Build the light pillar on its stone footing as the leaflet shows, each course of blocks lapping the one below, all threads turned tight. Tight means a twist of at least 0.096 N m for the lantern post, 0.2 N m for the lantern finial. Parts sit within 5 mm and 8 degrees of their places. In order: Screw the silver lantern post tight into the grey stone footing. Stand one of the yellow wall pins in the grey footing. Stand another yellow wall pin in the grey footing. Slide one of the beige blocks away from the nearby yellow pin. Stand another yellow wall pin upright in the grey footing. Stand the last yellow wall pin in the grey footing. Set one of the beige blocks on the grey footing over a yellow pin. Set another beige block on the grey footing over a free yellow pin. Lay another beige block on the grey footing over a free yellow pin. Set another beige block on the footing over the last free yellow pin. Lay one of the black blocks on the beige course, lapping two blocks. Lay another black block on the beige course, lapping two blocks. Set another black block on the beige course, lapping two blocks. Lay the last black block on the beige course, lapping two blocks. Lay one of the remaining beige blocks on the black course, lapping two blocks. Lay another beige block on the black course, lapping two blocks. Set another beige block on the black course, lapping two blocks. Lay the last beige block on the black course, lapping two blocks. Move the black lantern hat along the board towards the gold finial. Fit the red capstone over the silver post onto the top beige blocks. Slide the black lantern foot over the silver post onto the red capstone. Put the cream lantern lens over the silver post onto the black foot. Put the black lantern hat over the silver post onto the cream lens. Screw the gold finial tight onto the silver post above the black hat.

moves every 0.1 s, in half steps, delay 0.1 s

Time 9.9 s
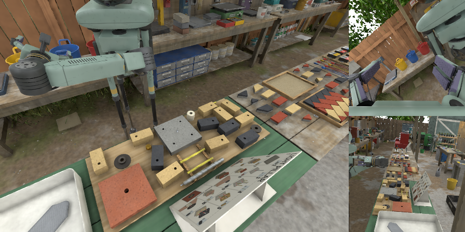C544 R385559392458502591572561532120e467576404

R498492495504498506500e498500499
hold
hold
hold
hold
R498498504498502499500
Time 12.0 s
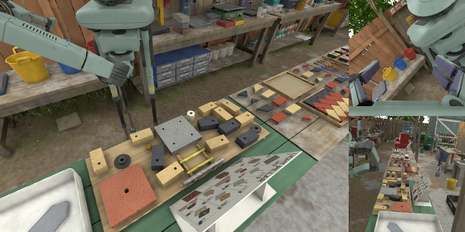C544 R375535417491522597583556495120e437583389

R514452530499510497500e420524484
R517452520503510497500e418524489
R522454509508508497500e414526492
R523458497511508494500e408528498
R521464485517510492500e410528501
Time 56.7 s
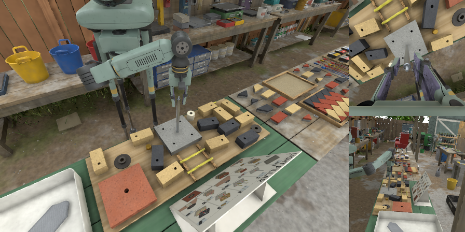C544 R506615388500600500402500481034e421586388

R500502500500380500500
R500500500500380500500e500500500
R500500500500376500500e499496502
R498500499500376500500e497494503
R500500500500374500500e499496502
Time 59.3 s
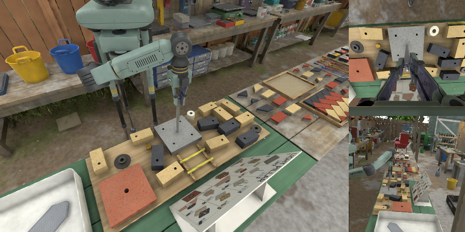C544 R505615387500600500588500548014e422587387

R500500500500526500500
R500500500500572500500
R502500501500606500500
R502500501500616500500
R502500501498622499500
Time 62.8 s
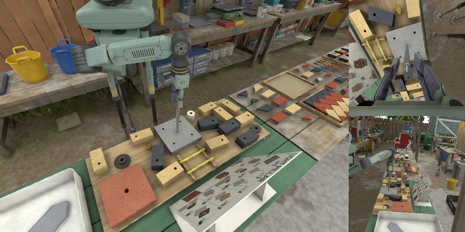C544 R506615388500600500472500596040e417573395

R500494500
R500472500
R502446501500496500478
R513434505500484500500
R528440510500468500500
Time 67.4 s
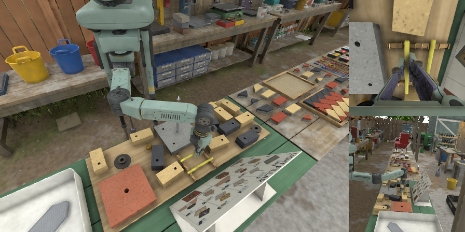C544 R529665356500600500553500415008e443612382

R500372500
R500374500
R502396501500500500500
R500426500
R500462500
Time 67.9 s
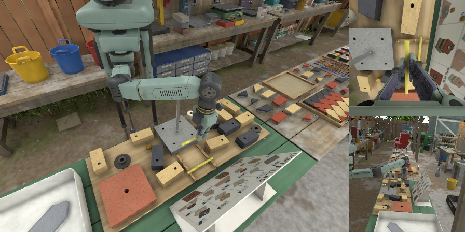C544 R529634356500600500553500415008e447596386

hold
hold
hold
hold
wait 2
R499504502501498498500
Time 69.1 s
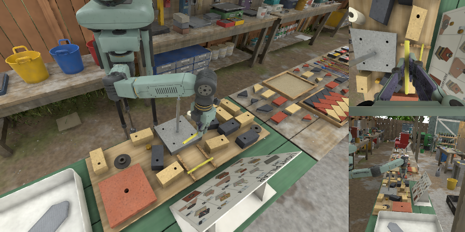C544 R529635361509599506563499422008e443595386

R496538561536468465500e431518488
R494530567542472461500e433524489
R494518565548478459500e439528491
R494506560552482459500e447536493
R495496554557488459500e452536495
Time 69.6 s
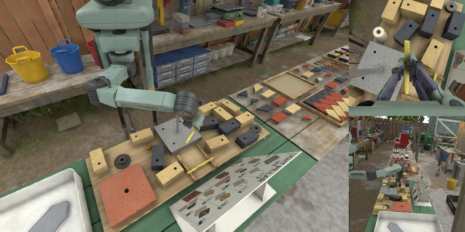C544 R528642377534583544580500440008e425600383

R494486545557496459500e451540497
R493476536554504460500e451538499
R494470524550510463500e449534502
R495468513548518464500e443530506
R492468499541522465500e442530508
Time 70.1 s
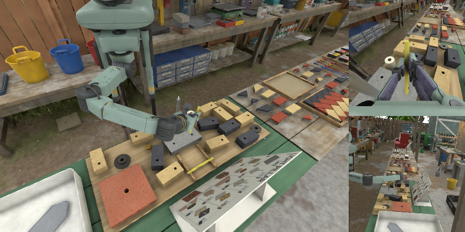C544 R526637387560533573577500437008e409610383

R489470489532524470500e445518512
R490476483525526476500e449510513
R491482479519524480500e456510512
R493486480513520484500e467508510
R494492484508514491500e477506508
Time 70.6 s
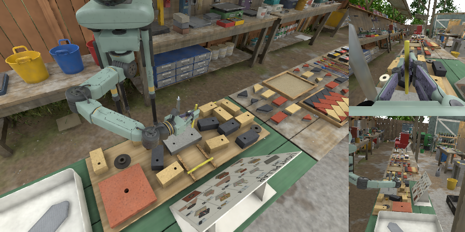C544 R524631384577504563563500423008e398613385

R497496492504508495500e488508503
hold
hold
hold
hold
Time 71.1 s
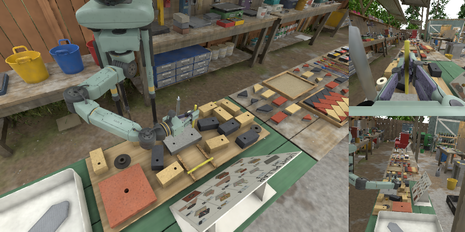C544 R524630382581500559559500419008e395614386

R499518502
R501536503
R501544503e506522496
R501542503e503518499
R499538502e503520497
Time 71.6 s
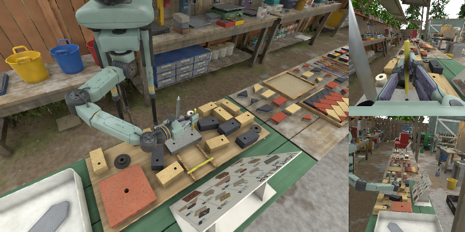C544 R524637383580500559559500420008e395618386

R500532500e505522498
R500520500e503510499
Re500504500
R500504500
R500506500
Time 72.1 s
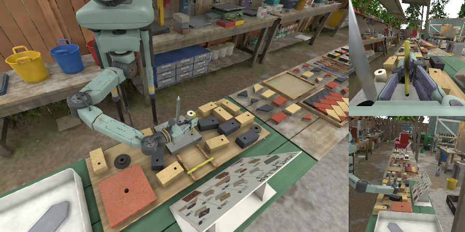C544 R524643383581500559559500419008e396622386

R501510498
R500510500
R500506500
R500502500
hold
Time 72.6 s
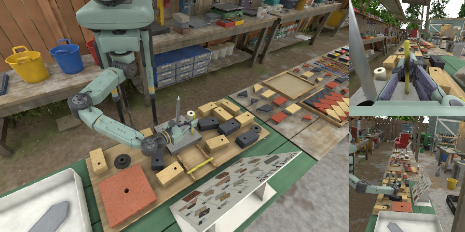C544 R524645383581500559559500419008e396623386

hold
R500508500
R500516500
R500520500
R500518500500500500515
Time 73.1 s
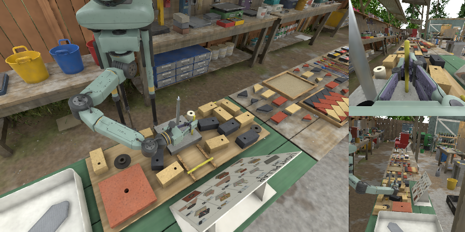C544 R524648383581500559559500419008e396625386

hold
R500504500
hold
R496500498e503494499
R481494488e496488500
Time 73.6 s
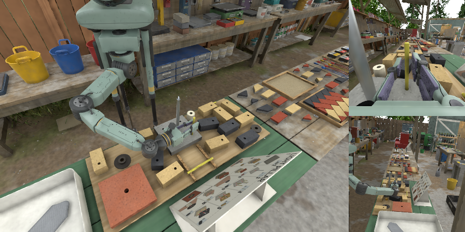C544 R524649383581500559559500419023e397625386

R467486475e485486505
R459474469e477484508
R463460469499498502497e482470506
R479452463489500517500e502428501
R502452455475502533500e526380500
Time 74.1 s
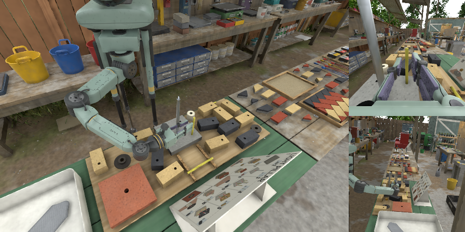C544 R515641374580506559559500419020e393616387

R525480450463502552500
R542510442452504567500e594362503
R547532440448504571500e609398505
R548536438447506573500e618432504
R549536436448506576500e635458505
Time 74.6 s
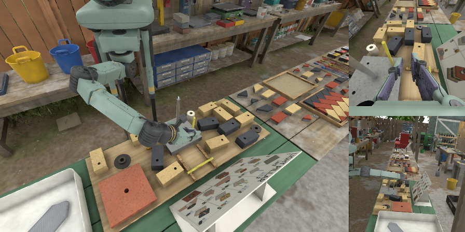C544 R525643360560569542557500418020e417587388

R547536435448506576500e650482505
R547542435448506576500e663508510
R543548440453506571500e671526522
R531552459465506552500
R519548475478504532500
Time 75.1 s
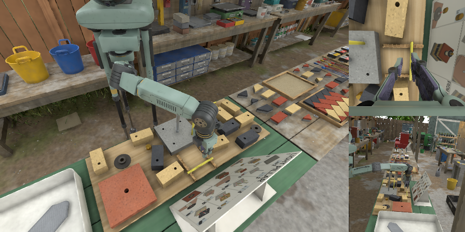C544 R536653345507600505553501415020e456589391

R505532489489502515500
R502514496
hold
hold
hold
hold
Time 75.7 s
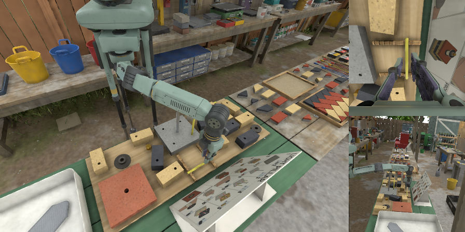C544 R537657343500600500552500415020e461592393

hold
R502522501
R501542503500498500500
R501556503
R500552500
R500544500
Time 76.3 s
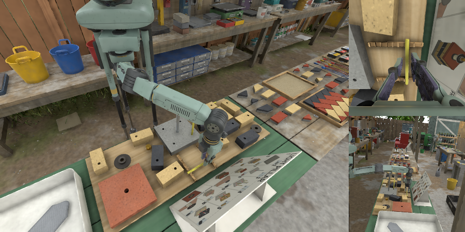C544 R537666344500600500553500415020e461596391

R500534500499500502480
R500516500
R500506500
hold
hold
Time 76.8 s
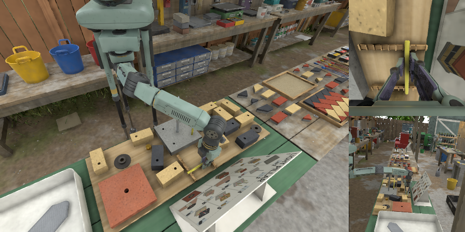C544 R537672344499600500553500415009e461598391

hold
hold
hold
R500496500
R500474500
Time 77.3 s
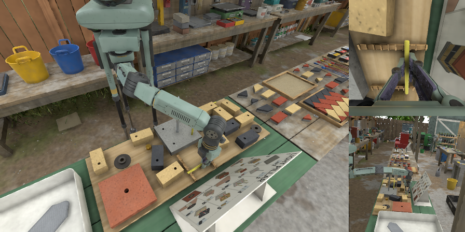C544 R537672343499600500553500415008e461598391

R500448500
R495428502501500498500
R484422506502500496500
R460426513504500495500e438460493
R434438522508500492500e400472480
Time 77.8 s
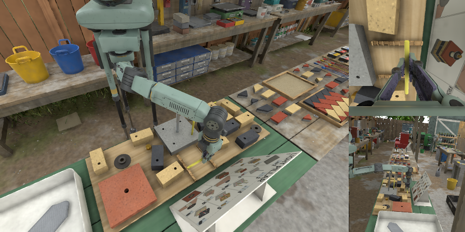C544 R535656344501600500553499415008e454589391

R411448530509500489500e363494470
R398458535511500485500e347514472
R391462537511500485500e347526483
R389460536511500485500e355520499
R391460537513500486500e365506517
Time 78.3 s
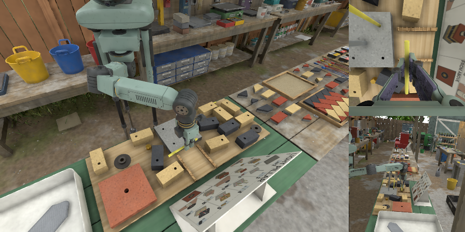C544 R510644353513599507553499415008e416590386

R393462537513500486500
R393464537513500486500
R398466535513500486500
R418472529509500489500
R441480521508500492500
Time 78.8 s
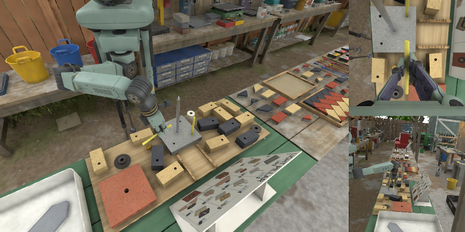C544 R485634361525596515552499415008e391591394

R469490513
R490498504503500499500
hold
hold
hold
R503504508502496496500e497500501
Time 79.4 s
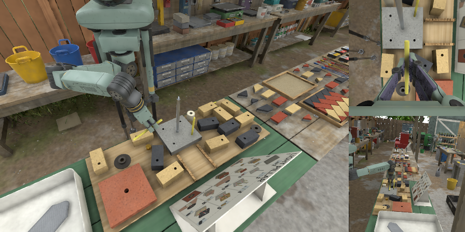C544 R477632364529594518552500415008e382592397

R516514529507488490500e494500504
R531526556512480481500e490506504
R542530581520476474500e488512503
R549526599530474465500e486518503
R553518607538476457500e487524501
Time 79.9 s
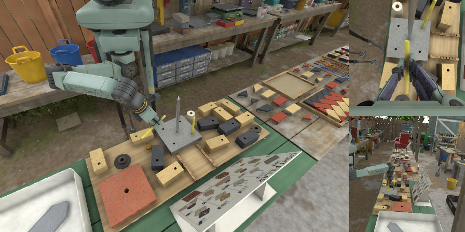C544 R483636375537588529563500422008e380593398

R553506607544480453500e486532498
R550494602549488451500e484540497
R547482589551498452500e483542499
R543476577551506452500e477546503
R540472560545514454500e475548507
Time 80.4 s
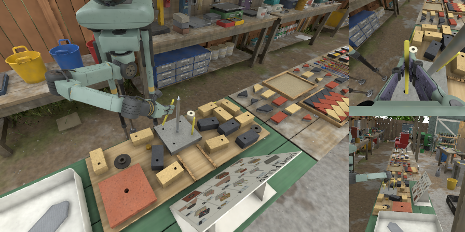C544 R496637401559550563573500432008e377601398

R532474542539518458500e475548509
R526480526532520466500e476544510
R522486516524518473500e482538507
R514492508514514482500e490530504
R507496503507508490500e490518504
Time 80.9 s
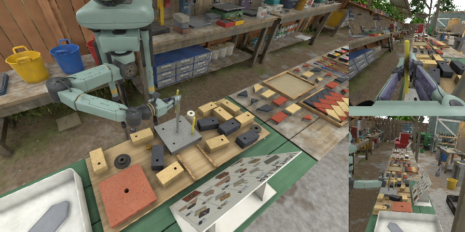C544 R505631412579503561561500421008e371613400

hold
R500502500
hold
hold
R507512488
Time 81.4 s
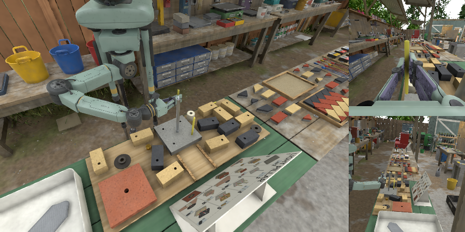C544 R505631412581500559559500419008e370614400

R515524476
R519536471
R516542477
R511544485
R506538492e509516493
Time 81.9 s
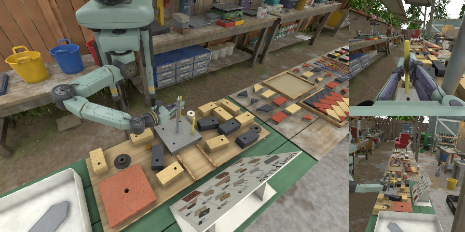C544 R509640407580500560560500420008e375621396

R502524496
hold
hold
hold
hold
R500502500503500499500
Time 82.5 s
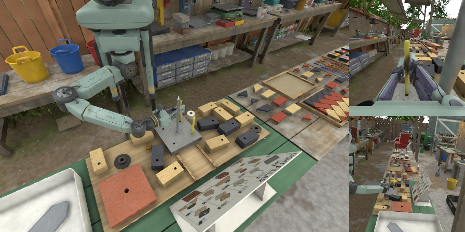C544 R509643406580500559559500420008e376621396

R498502499
hold
hold
R500504500
R500508500
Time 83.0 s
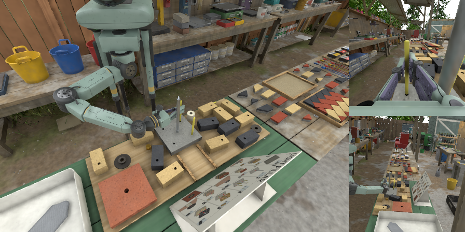C544 R509643406580499559559500420008e376623396

R500510500
R500510500
hold
hold
hold
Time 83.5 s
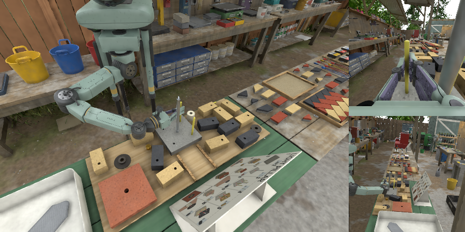C544 R509646406580499559559500420008e376624396

R500508500
R500516500
R500520500
R500518500500500500515
R500512500
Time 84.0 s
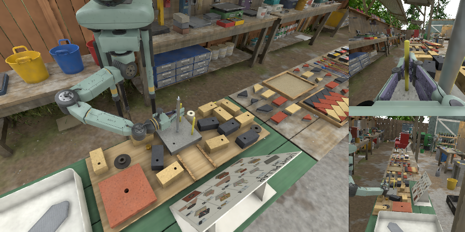C544 R509649406580499559559500420008e376626396

hold
hold
hold
Re496522505
Re493554512
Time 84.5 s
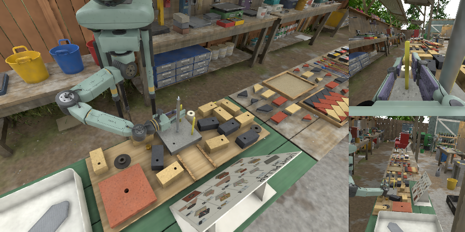C544 R509650406580499559559500420023e376628396

Re490574519
Re493574521
Re500572520
Re504572521
Re508574523
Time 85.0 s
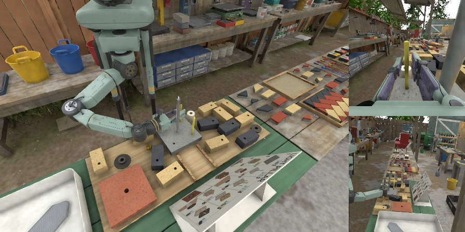C544 R509650406580499559559500420023e375643400

Re511574526
Re517574527
Re522574529
Re528576531
Re534576532
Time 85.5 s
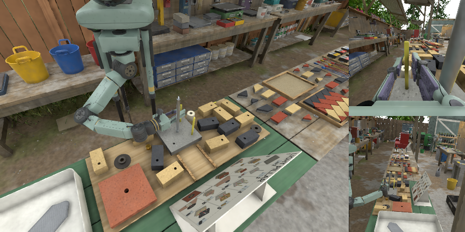C544 R509650406580499559559500420023e378663407

Re538574533
Re544570534
Re549566534
Re555566534
R504510502e556560532
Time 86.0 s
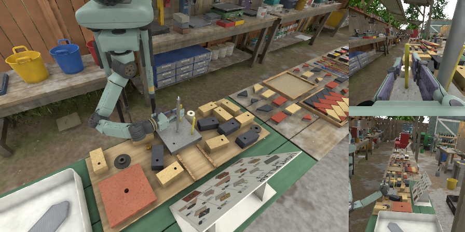C544 R507648405582499558558498418023e389683417

R503506497502500501500 B500500500
hold
hold
hold
hold
R499498497500500500500
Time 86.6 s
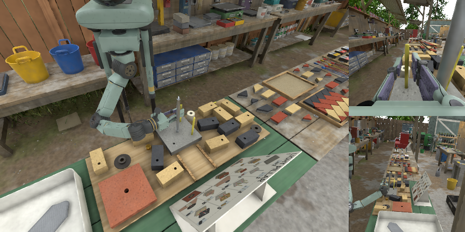C544 R507648405582500558558498418023e388683417

R494492498
R493488497
R491486501
R496492500
hold
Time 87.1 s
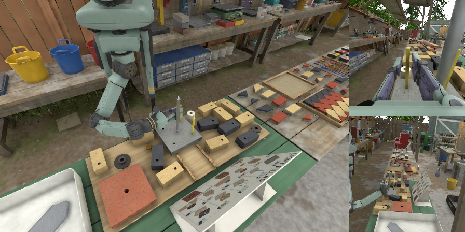C544 R506645405582500558558498418023e388682416

hold
hold
R500500500e492488494
Re469460480
Re453436472
Re450422468
